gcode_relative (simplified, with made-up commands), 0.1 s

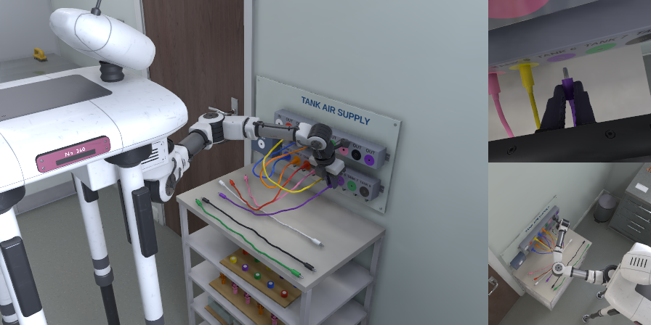R 829 -160 149, 41 0 -91, 1 -100 0, 13. Base. Camera -256 -932 924, 59 66 -47, 75 -66 0

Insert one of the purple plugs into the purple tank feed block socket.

G91 G1 X0.3 Y0.1 Z0.3 A0.0 B0.0 C0.0 S0.0
